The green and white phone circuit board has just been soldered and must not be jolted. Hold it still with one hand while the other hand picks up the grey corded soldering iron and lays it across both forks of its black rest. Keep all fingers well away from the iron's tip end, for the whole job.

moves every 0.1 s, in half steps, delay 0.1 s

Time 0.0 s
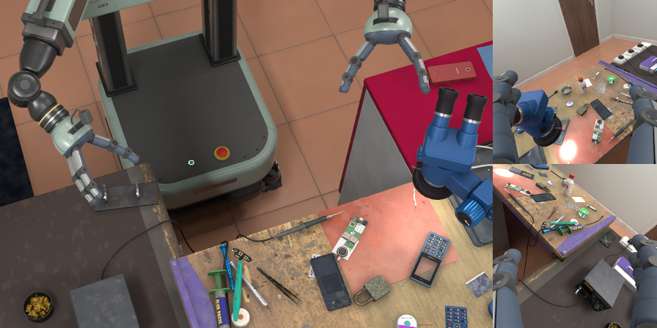C560 R440860448572541444459460418126t500425646i512574647m488574647e403830505 L570812471490526404407531518126t500575645i512426647m488426647e560800548

R500498500 L500498500
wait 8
R504500498t500501500i500499500m500499500 L500502498t500499500i500501500m500501500
R517504488500500504500t500512500i500488500m500488500 L497516492504500504500t500488500i500512500m500512500
R536512478501500512500 L492536485509498507500i500512500m500512500
R565520470502498522500t500510499i500490499m500490499 L488564475515496513500t500489500i500511500m500511500
R594528471503496532500t500507499i500490499m500490499 L485588465524494520500t500493500i500511500m500511500
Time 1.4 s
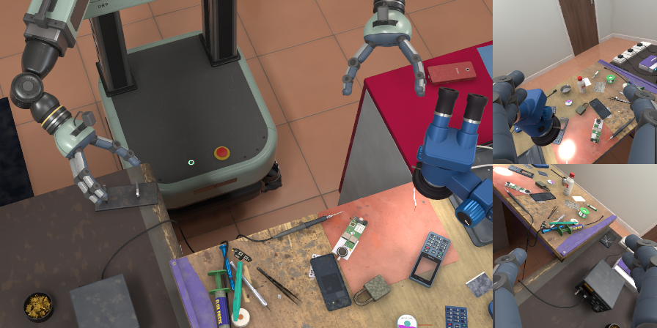C560 R442861446571542444459459418112t500435646i512564647m488564647e405830504 L570814470490527404406530518113t500566646i512436647m488436647e560801547

R622536478504494542500t500506500i500489500m500489500 L482610456533492525500t500494500i500511500m500511500
R642540488505492552500t500506500i500488500m500488500 L479622448539490530500t500495500i500511500m500511500
R650540496506490558500t500506500i500488498m500488498 L479624446545486534500t500494500i500511500m500511500
R652540497506486560500t500507500i500488494m500488494 L479622444548484536500t500493500i500511500m500511500
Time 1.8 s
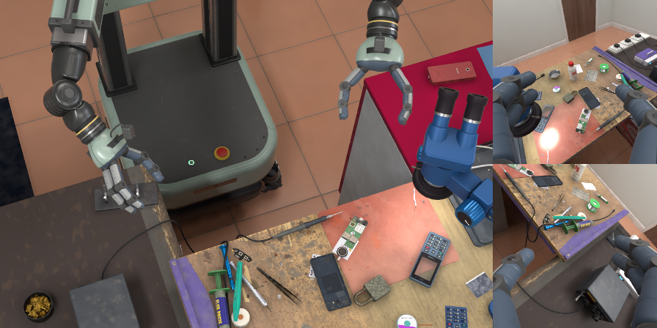C560 R456866442564555446469455416095t500442646i512553647m488553647e422828499 L567827465490538408403518518095t500558646i512447647m488447647e558807539

R650540498508484562500t500508500i500487488m500487488 L481618444547482534500t500492500i500511500m500511500
R650542496512482559500t500509499i500487486m500487486 L484616441547480532500t500491500i500512500m500512500
R652544491514478559500t500509496i500489490m500489490 L486614439549478529500t500491500i500512500m500512500
R654546489516476557500t500509492i500490495m500490495 L488612435549476529500t500491500i500512500m500512500
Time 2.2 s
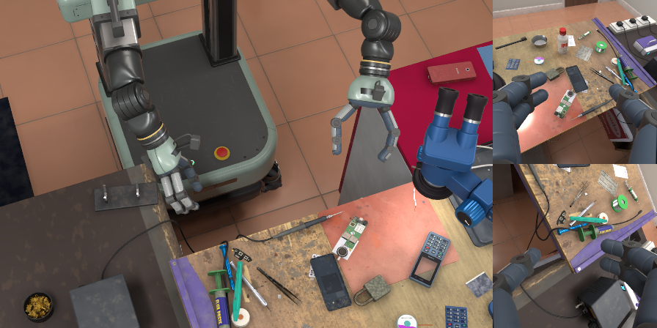C560 R483874442544577455494453412065t500452645i512534635m488534635e449824494 L564850455488560421401493510070t500549646i512461647m488461647e558813525

R655550487515474553500t500510489i500491499m500491499 L489614429549474527500t500492500i500512500m500512500
R654558491514474545500t500512488i500495500m500495500 L491616423549472525500t500489500i500513500m500513500
R650568496513474533500t500510492i500497500m500497500 L492620418546472524500t500488499i500513499m500513499
R641576501512476523500t500508496 L494622418544474520500t500488499i500513499m500513499
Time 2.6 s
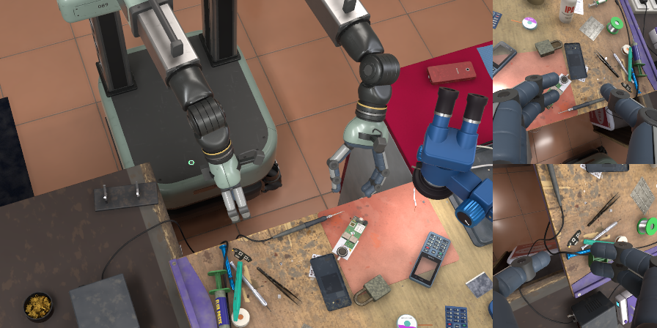C560 R507883440525591467519462409041t500466634i512523631m488523631e479825483 L562868444487577438403477493045t500538646i512476647m488476647e559820505

R625578506511478513500t500506499 L493616426536478517500t500487500i500506500m500506500
R603576510511482507500t500505500i500499500m500499500 L494606438525484512500t500488500i500505500m500505500
R580568512508488503500t500504500 L496588454t500488500i500504500m500504500
R559556512506494503500 L497572470506494501500t500496500i500501500m500501500
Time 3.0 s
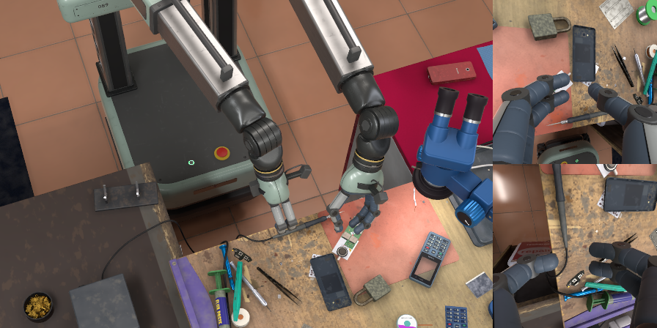C560 R527895441518595475533470410031t500474630i512523631m488523631e502833476 L561888433485587453408471475019t500522646i512486647m488486647e560831484

R541542512504498502500 L496550480502498500500t500492496i500508497m500508497
R527528507 L497536490t500495500i500501500m500501500
R513516505502500500500 L497518494t500492497i500506498m500506498
R506508503 Lt500484493i500511495m500511495
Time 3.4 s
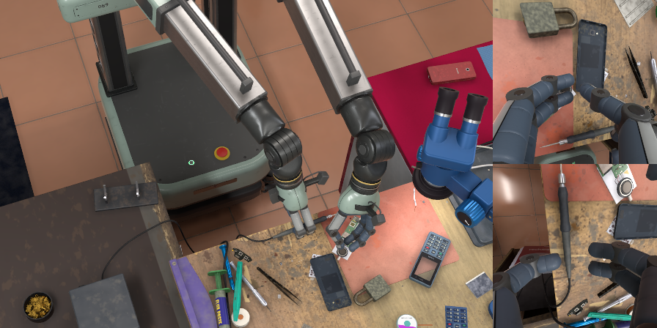C560 R535903443517596479536474411028t500477630i512522631m488522631e509840475 L560898429485588455409471472004t500513644i512492645m488492645e560839479

Lt500499500i500501500m500501500
Lt500495499i500504499m500504499
Lt500506504i500493503m500493503
hold
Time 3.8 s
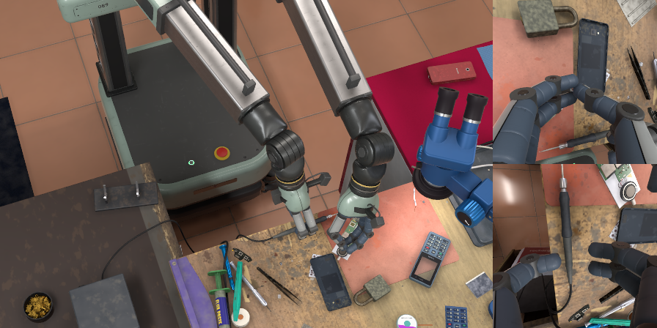C560 R536905443518596479536474410028t500477630i512522631m488522631e510841475 L560899428485588455408471472000t500506642i512496644m488496644e560840478

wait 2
R498496500
L500496502
hold
R498496500
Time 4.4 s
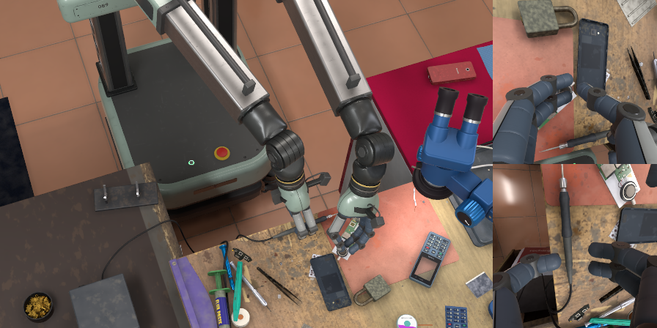C560 R536904443518596479536474410028t500477630i512522631m488522631e510841475 L560899428485588455408471472004t500511645i512490646m488490646e560840478

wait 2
L498498500
hold
R500500502t500504500i500496500m500496500 L498500500
R502504502 L498504500
R502506502t500501499i500498499m500498499 L498508498
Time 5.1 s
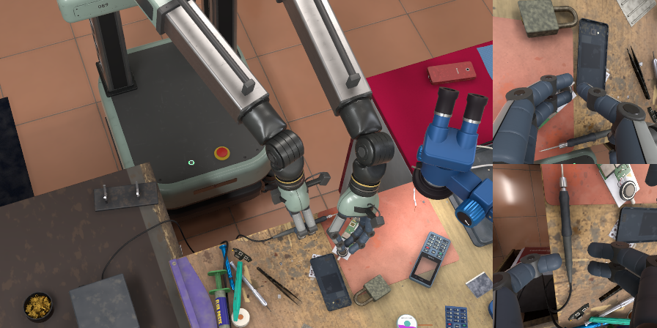C560 R536904443518596479536474410025t500478630i512520631m488520631e510840475 L560899428485588455408471472005t500511645i512490646m488490646e560840478

R502508500t500506496i500494497m500494497 L498512498
R502508500t500501498i500498499m500498499 L498514498
R502510500t500505497i500495498m500495498 L498514500
R502508502t500498502i500502502m500502502 L500512500
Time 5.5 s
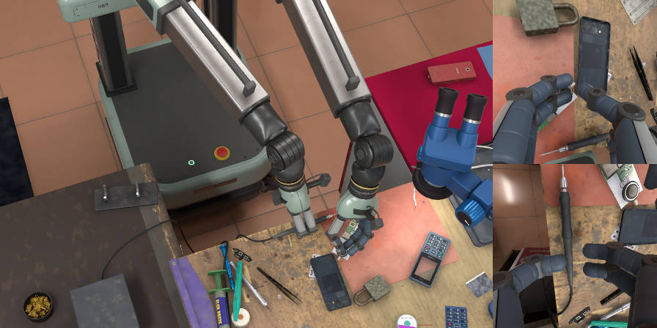C560 R536906443518596479536474410017t500482627i512516629m488516629e510842475 L560901428485588455408471472005t500511645i512490646m488490646e560842478

R502508502 L500512500
R502508502 L500512500
R502510500t500499501 L500510500
L498508500
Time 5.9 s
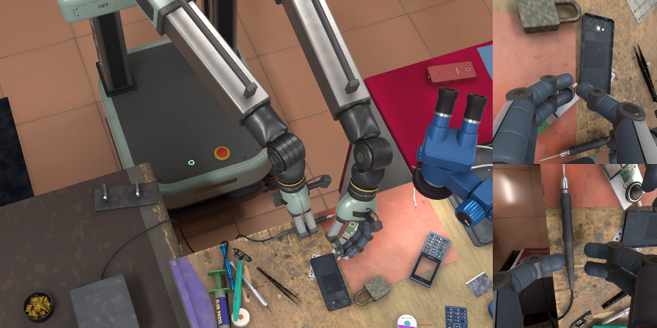C560 R537907443518596479536474410020t500481629i512518631m488518631e511843475 L560903428485588455408471472005t500511645i512490646m488490646e560844478

R500504500 L498506500
L498508500
L500508500
L500508500
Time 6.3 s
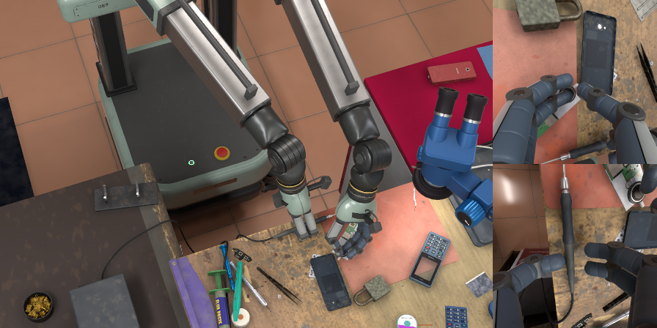C560 R537908443518596479536474410020t500481630i512518631m488518631e511844475 L560905428485588455408471472005t500511645i512490646m488490646e560845478

L500508500
L500510500
L500498500
L498496500m500497502
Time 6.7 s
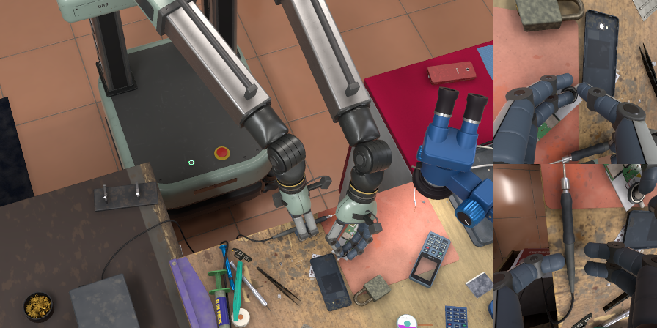C560 R537908443518596479536474410020t500481630i512518631m488518631e511844475 L560905428485588455408471472003t500511645i512490646m488492645e560846478

hold
Lm500496502
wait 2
L500504500
L500506500
Lm500496502
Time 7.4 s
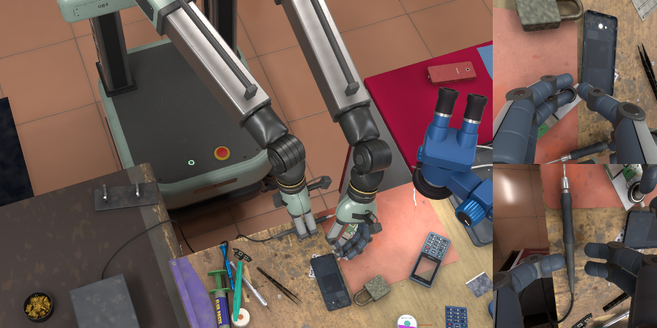C560 R537908443518596479536474410020t500481630i512518631m488518631e511844475 L560905428485588455408471472004t500511645i512490646m488490646e560846478

hold
Lm500495502
Lm500494502
Lm500494503
L498504500m500493503
hold
R500502500 Lm500492503
R498508500
R498512498
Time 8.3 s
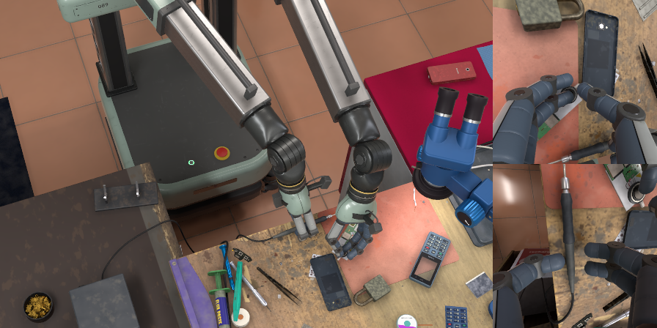C560 R537908443518596479536474410020t500481630i512518631m488518631e511844475 L560905428485588455408471472004t500511645i512490646m488491646e560846478

R498514498 Lm500492503
R498514498 Lm500491503
R500514500 Lm500491504
R500512500
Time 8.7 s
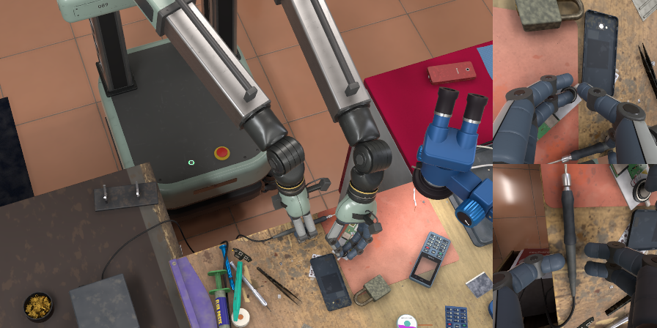C560 R537911443518596479536474410020t500481630i512518631m488518631e511846475 L560905428485588455408471472004t500511645i512490646m488491646e560846478

R500512500 Lm500490504
R500512500
R500498500 L500500500
hold
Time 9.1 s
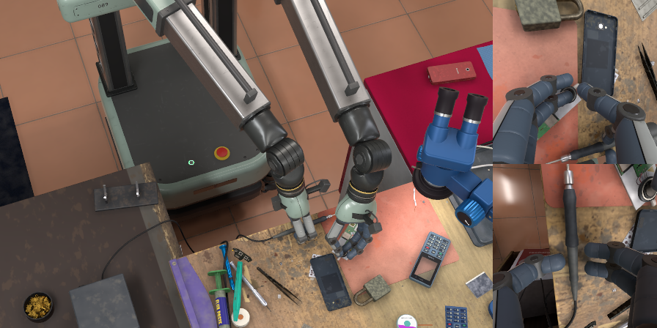C560 R537912443518596479536474410019t500481628i512518631m488518631e511848475 L560905428485588455408471472004t500511645i512490646m488490646e560846478

Rt500499502
Lm500490503
Rt500499501
Rt500499501
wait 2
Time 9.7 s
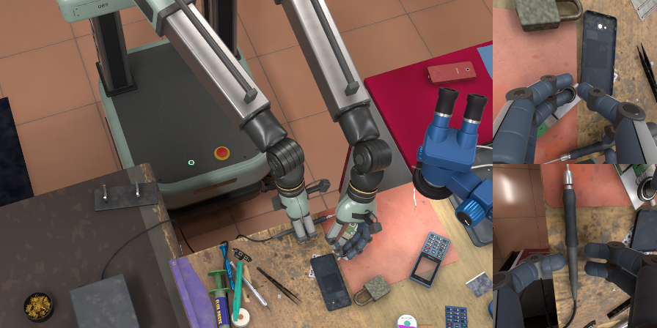C560 R537912443518596479536474410020t500481630i512518631m488518631e511847475 L560905428485588455409471472005t500511645i512490646m488489647e560845478

L500504500
L500506500
Lm500493502
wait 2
Rt500501500i500499500m500499500 Lm500493503
Rt500505500i500495500m500495500 Lm500494503
hold
Rt500504500i500495500m500495500
Rt500504500i500495500m500495500
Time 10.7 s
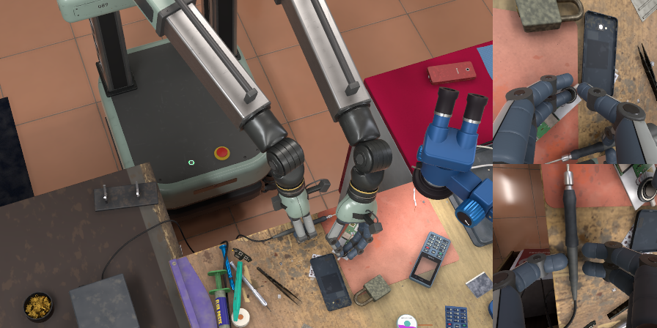C560 R537912443518596479536474410013t500484630i512514631m488514631e511847475 L560905428485588455408471472005t500511645i512490646m488489647e560845478

Ri500495500m500495500
Rt500503500i500495500m500495500
Rt500499499i500499499m500499499
R500502500t500502498i500498498m500499498 Lm500494502
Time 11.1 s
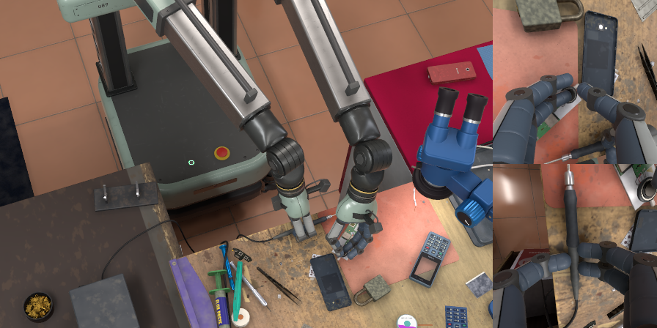C560 R537912443518596479536474410006t500487630i512510632m488510631e511847475 L560905428485588455408471472005t500511645i512490646m488489647e560845478

R500506500t500504497i500496497m500497498
Rt500506496i500495497m500496498
R500506500t500505497
R500506500 Lm500495502
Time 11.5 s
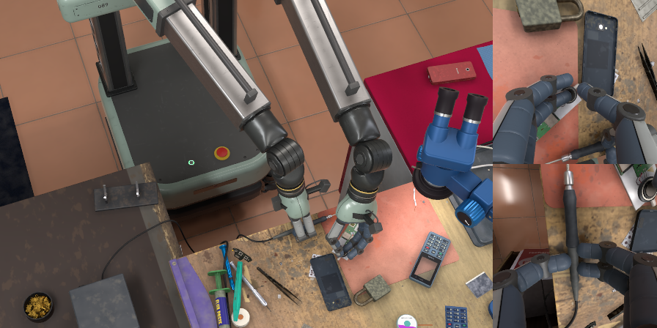C560 R537912443518596479536474410005t500487629i512510631m488509630e511848475 L560905428485588455408471472005t500511645i512490646m488489647e560845478

hold
R498506500t500505498
hold
hold
hold
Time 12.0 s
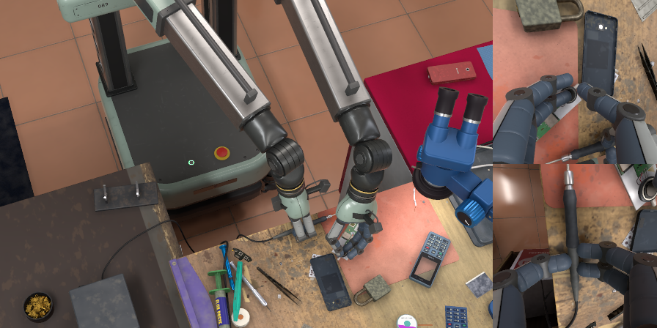C560 R537912443518596479536474410005t500488629i512510630m488509630e511848475 L560905428485588455408471472005t500511645i512490646m488489647e560846478

R496498500
R492488499 Lm500496502
R480472496
R467454493
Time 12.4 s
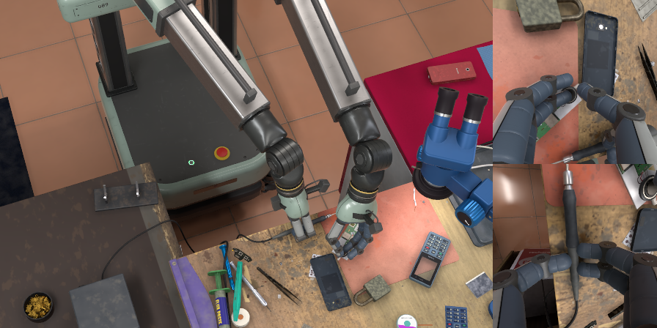C560 R536912443517596479536474410005t500488629i512510631m488509630e511847475 L560905428485588455408471472005t500511645i512490646m488489647e560846478

R443436493498500500500
R421428494498504498500
R397430498497522494500
R386440505501542490500
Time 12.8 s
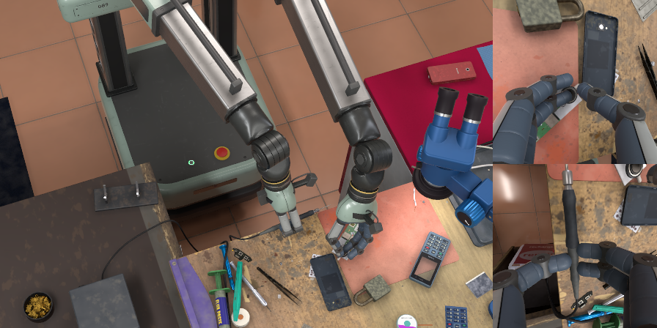C560 R527902442518596478535473410005t500488629i512510631m488509630e504840475 L560905428485588455408471472005t500511645i512490646m488489647e560845478

R385456513503562486500
R391470520504574482500
R400482526506580479500
R406490529506582479500
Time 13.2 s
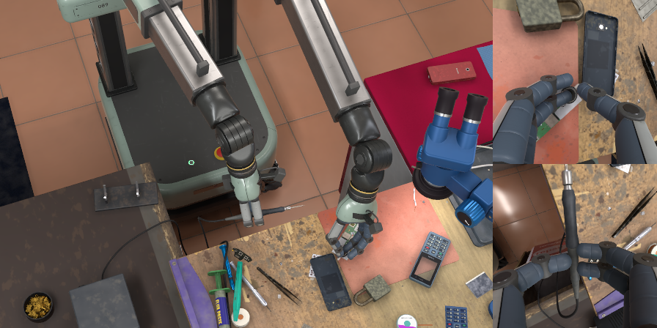C560 R509896444518595474502473404005t500488629i512510631m488509630e488834480 L560905428485588455408471472005t500511645i512490646m488489647e560845478

R412494529508582479500
R417498530508582479500
R420500530510582479500
R424502529512582479500
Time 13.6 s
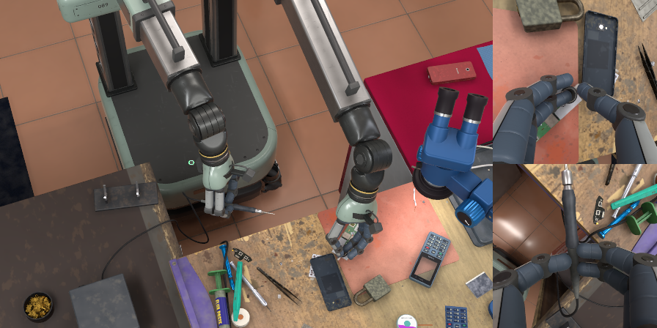C560 R495895448516594470457479412005t500488629i512510631m488509630e475833488 L560905428485588455408471472005t500511645i512490646m488489647e560845478

R428504529512582479500
R428504527512582477500
R430504527510582477500
R430504527510582477500
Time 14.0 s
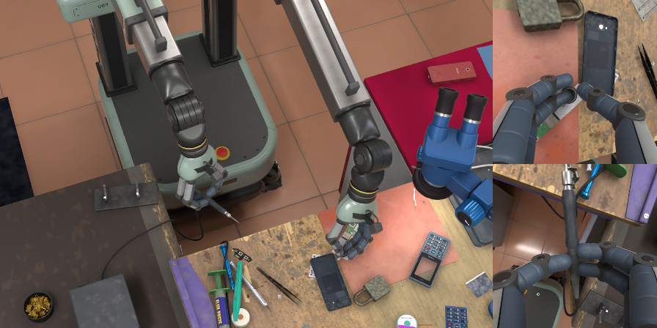C560 R484896453514594469421492439005t500488629i512510631m488509630e466833494 L560905428485588455408471472005t500511645i512490646m488489647e560845478

R432504527510582477500
R432506525510582479500
R432508523512582479500
R432510523512582481500
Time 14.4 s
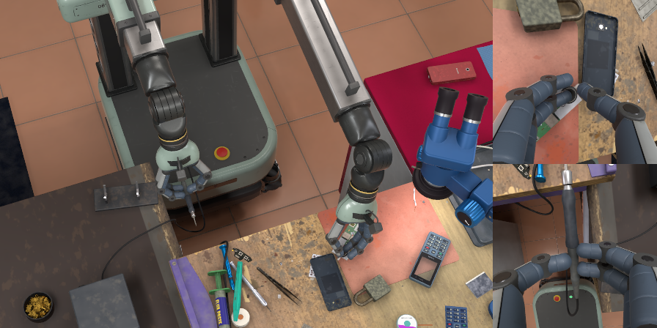C560 R473896457512594468402505479005t500488629i512510631m488509630e458833499 L560905428486588455408471472005t500511645i512490646m488489647e560845478

R432514521512582481500
R432518521512582481500
R431522519510584481500
R429526519510584481500
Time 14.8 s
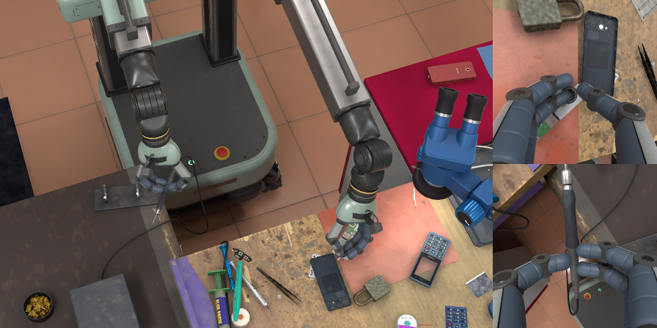C560 R462899461508595470404516524005t500488629i512510631m488509630e451835502 L560905428486588455408471472005t500511645i512490646m488489647e560845478

R429532517510584483500 Lm500496502
R427538515512582483500
R427544515512582481500
R427552519510582481500
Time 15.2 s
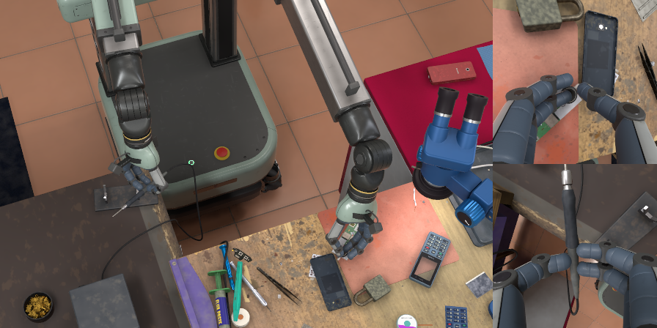C560 R451904463505596472427522565005t500488629i512510631m488509630e444838503 L560905428486588455408471472005t500511645i512490646m488489647e560845478

R430554525508576483500
R437554532509566485500
R447548535507554487500
R455542534503544490500
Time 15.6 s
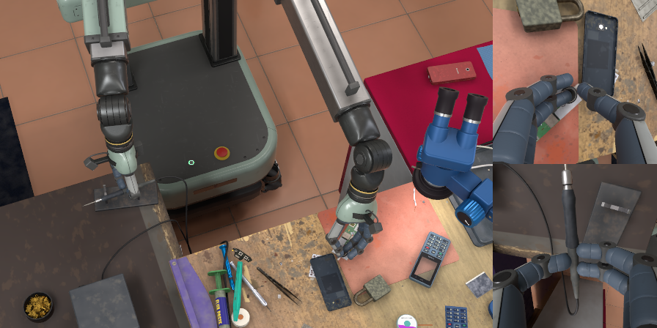C560 R440913467504597476461524589005t500488629i512510631m488509630e436844505 L560905428486588455408471472005t500511645i512490646m488489647e560845478

R467534529501532494500
R476526522502522496500
Lm500497502
hold
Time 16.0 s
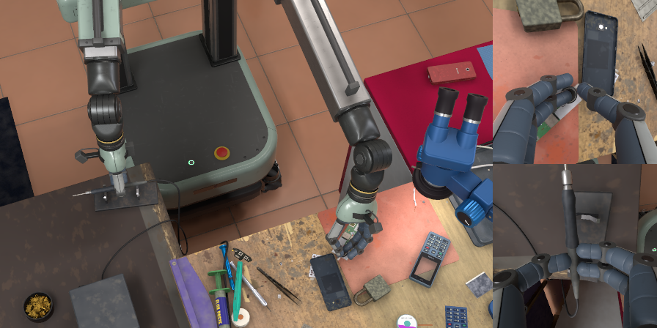C560 R434919472503597476478524595005t500488629i512510631m488509630e431848509 L560905428486588455408471472005t500511645i512490646m488489647e560845478

R498502502500502500500
hold
hold
hold
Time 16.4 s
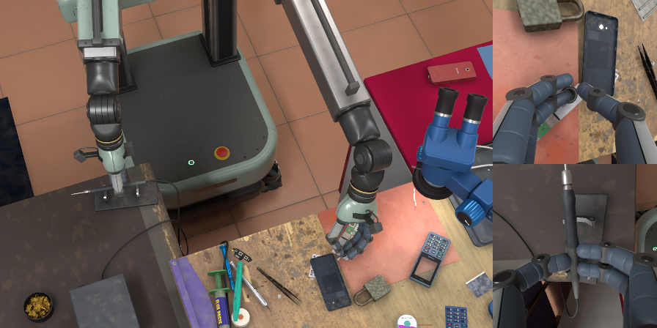C560 R434919472503597476480524595005t500488629i512510631m488509630e430849509 L560905428486588455408471472005t500511645i512490646m488490647e560845478

Lm500496502
hold
hold
R502500498500500498500
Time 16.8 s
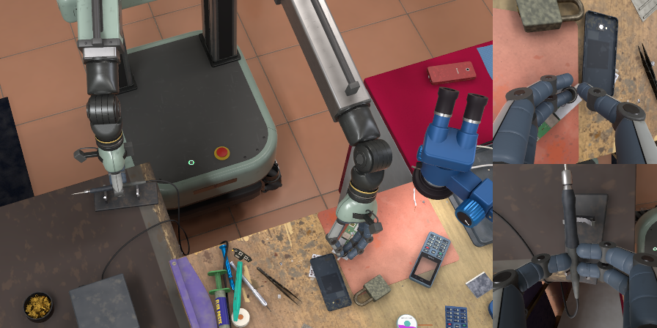C560 R434919472503597476480524595005t500488629i512510631m488509630e430849509 L560905428486588455408471472005t500511645i512490646m488490647e560845478

hold
hold
Lm500496501
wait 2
R500500500
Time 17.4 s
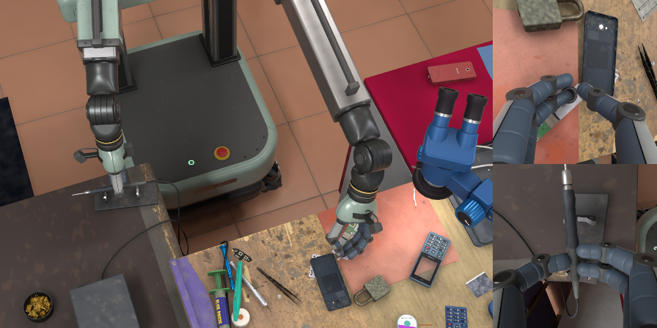C560 R434919472504597476480524595005t500488629i512510631m488509630e430849509 L560905428486588455408471472005t500511645i512490646m488489646e560846478

R500504502
R500510502500502500500
R500512502
R500514500500502498500
R498514500500502498500
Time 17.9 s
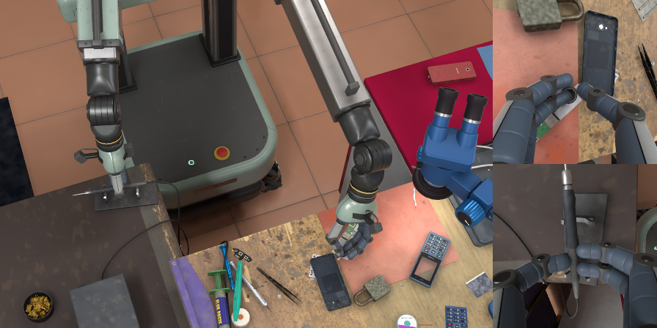C560 R434921472504597476481524595005t500488629i512510631m488509630e430850509 L560905428486588455408471472005t500511645i512490646m488489646e560846478

R498514500
R498514502500502498500 Lm500497502
R500512502
R500512502
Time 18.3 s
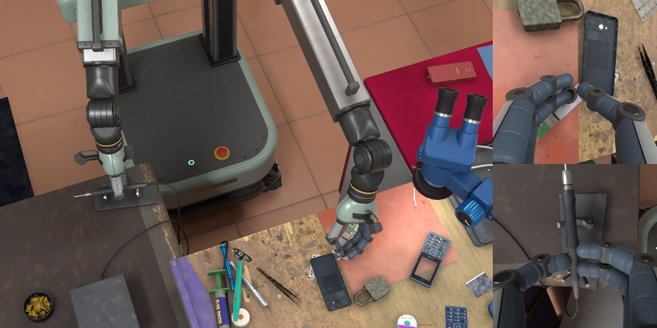C560 R434923472505597476482525595005t500488629i512510631m488509630e430852509 L560905428486588455408471472005t500511645i512490646m488489646e560846478

R500512500
R500512500
R500512500
R500510500
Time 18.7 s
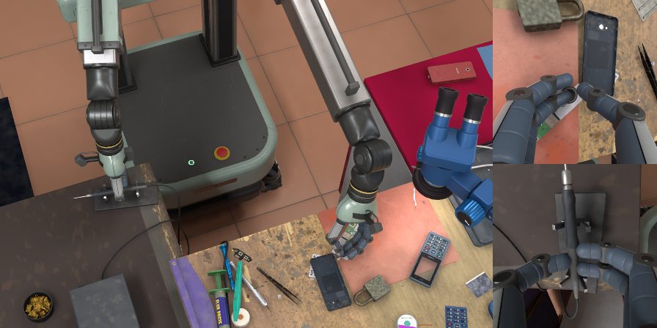C560 R434925473505597476482525595005t500488629i512510631m488509630e430854509 L560905428486588455408471472005t500511645i512490646m488490647e560846478

R500510500
R500498500 L500500500
hold
hold
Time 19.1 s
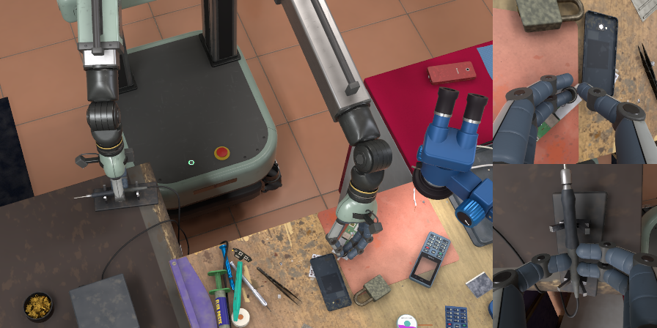C560 R434926473505597476482525595005t500488629i512510630m488509630e430855509 L560905428486588455408471472005t500511645i512490646m488489647e560846478

L500500500
hold
hold
L500502500
hold
Lm500497501
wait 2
Rt500502499i500497499m500498499 Lm500497501
Rt500500499i500499500m500499500 L500502500
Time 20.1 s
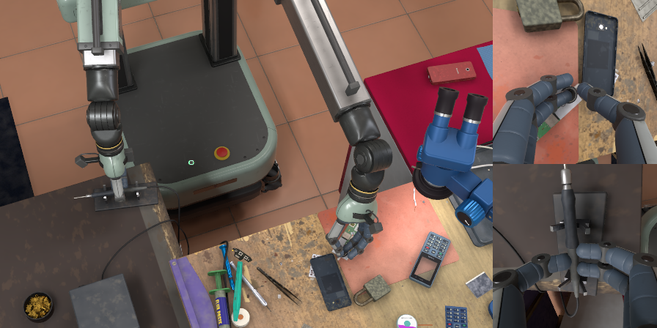C560 R434926473505597476482525595005t500488629i512510630m488509630e430855509 L560905428485588455408471472005t500511645i512490646m488489647e560845478

Rt500498500i500502500m500502500
Rt500496500i500505500m500505500
Rt500490501i500512500m500512500 Lm500497501
hold
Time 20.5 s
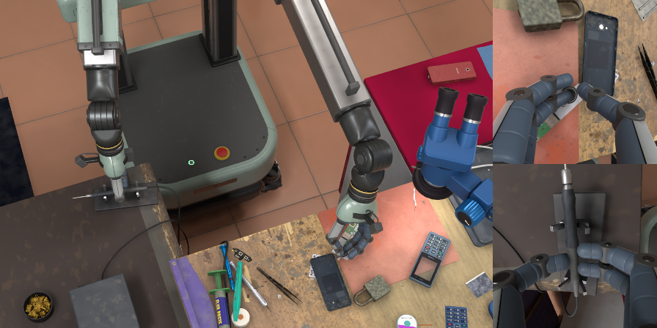C560 R434926473505597476482525595009t500486629i512511630m488511631e430855509 L560905428485588455408471472005t500511645i512490646m488490647e560845478

Rt500494500i500507500
hold
hold
hold
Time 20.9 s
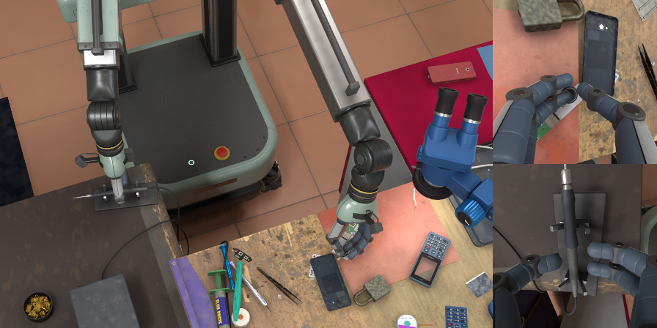C560 R434926473505597476482525595027t500477629i512521631m488521631e430855509 L561905428485588455408471472005t500511645i512490646m488490647e560846478

R500496500
R500488500
R500474502 L500498500
R500460502504498502500 L500490500
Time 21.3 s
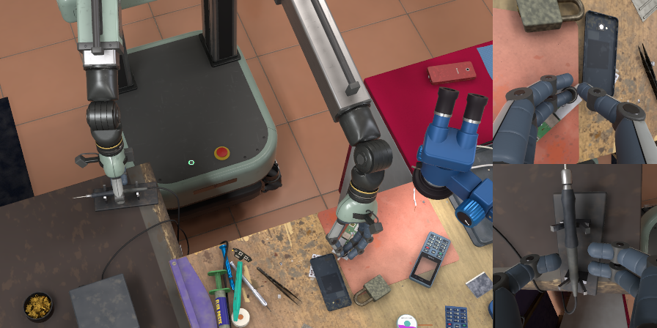C560 R434926473505597476482525595028t500477629i512521631m488522631e430854509 L561905428485588455408471472005t500511645i512490646m488490647e560846478

R498446504512496503500 L500478500
R498432504518492504500 L500462500
R498438504520492504500 L500458500m500501499
R500456502 L500468500m500502499
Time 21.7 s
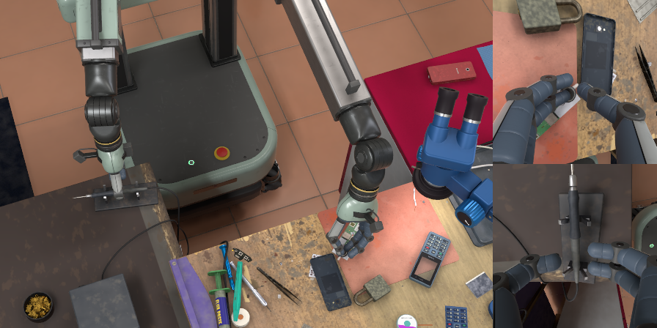C560 R434918473504598480480520596028t500477629i512522631m488522631e430848508 L560903428485588455408471472006t500511645i512490646m488487648e560843478

R500478502508496501500
hold
Lm500501500
hold
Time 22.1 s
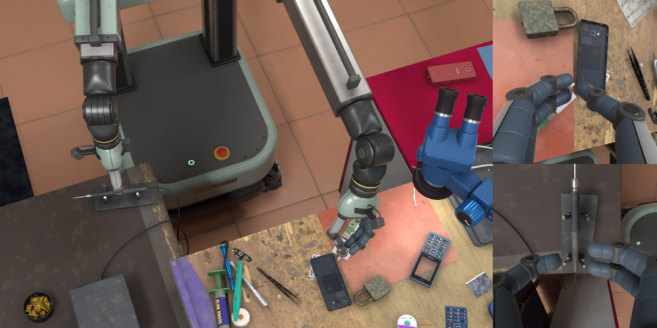C560 R434913474504599487477514596028t500477629i512522631m488522631e430844505 L560899428485588455408471472005t500511645i512490646m488489647e560840478

hold
R501490492t500489501i500511501m500511501 L498488504t500512500i500488500m500488500
R500478484t500486508i500523516m500523516 L497476508t500524500i500476500m500476500
R502458476t500473515i500531515m500531515 L495458513t500534500i500466500m500466500
R501440474t500468514i500536511m500536511 L494446517t500538500i500462500m500462500
